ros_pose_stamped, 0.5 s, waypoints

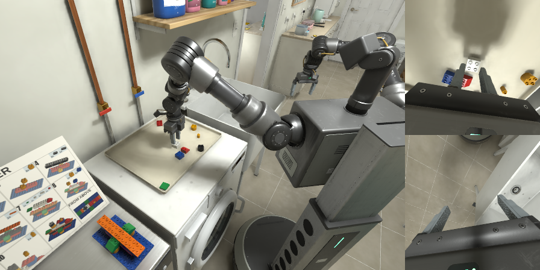R 576 -173 143, 0 0 -100, 0 100 0, 110. L 342 587 50, 0 0 -100, 81 -59 0, 33. Base. Camera -460 598 733, 76 -14 -63, -15 -99 3
right_pose: {position: {x: 0.5759, y: -0.1727, z: 0.1425}, orientation: {x: 0.000, y: -1.000, z: 0.000, w: 0.000}}
right_gripper: {position: 0.1100}
left_pose: {position: {x: 0.3421, y: 0.5868, z: 0.0503}, orientation: {x: 0.891, y: 0.453, z: 0.000, w: 0.001}}
left_gripper: {position: 0.0326}
base: {forward: 0.0000, left: 0.0000, turn_left: 0.000}

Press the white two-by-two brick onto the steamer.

right_pose: {position: {x: 0.5759, y: -0.1730, z: 0.1423}, orientation: {x: 0.000, y: -1.000, z: 0.000, w: 0.000}}
left_pose: {position: {x: 0.3430, y: 0.5855, z: 0.0414}, orientation: {x: 0.892, y: 0.452, z: -0.001, w: 0.000}}
